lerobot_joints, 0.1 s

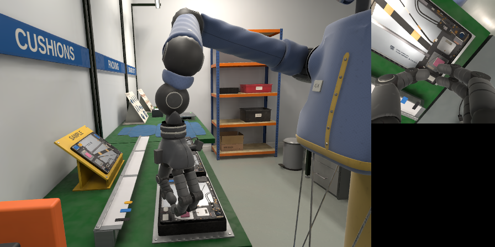R joints 108 -4 -112 92 -66 17 66, 685 239 858, 0 0 -100, -50 87 0, 14, tips 0 -19 159, 15 17 160, -15 18 161. Torso joints 602. Base. Camera 692 769 1163, -7 -98 -18, -100 7 -3
{"j1.pos": 108.1, "j2.pos": -4.0, "j3.pos": -111.9, "j4.pos": 91.8, "j5.pos": -66.2, "j6.pos": 16.9, "j7.pos": 66.2, "grip.pos": 9, "thumb_x.pos": 0.0, "thumb_y.pos": -18.9, "thumb_z.pos": 158.6, "index_x.pos": 15.2, "index_y.pos": 16.8, "index_z.pos": 160.5, "middle_x.pos": -15.2, "middle_y.pos": 17.6, "middle_z.pos": 160.6, "t1.pos": 602.0, "forward.pos": 0.0, "left.pos": 0.0, "turn_left.pos": 0.0}

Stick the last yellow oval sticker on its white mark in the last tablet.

{"j1.pos": 110.5, "j2.pos": -4.1, "j3.pos": -115.4, "j4.pos": 91.0, "j5.pos": -62.4, "j6.pos": 19.2, "j7.pos": 43.7, "grip.pos": 9, "thumb_x.pos": 0.0, "thumb_y.pos": -19.0, "thumb_z.pos": 158.7, "index_x.pos": 15.2, "index_y.pos": 16.8, "index_z.pos": 160.6, "middle_x.pos": -15.2, "middle_y.pos": 17.8, "middle_z.pos": 160.5, "t1.pos": 601.5, "forward.pos": 0.0, "left.pos": 0.0, "turn_left.pos": 0.0}
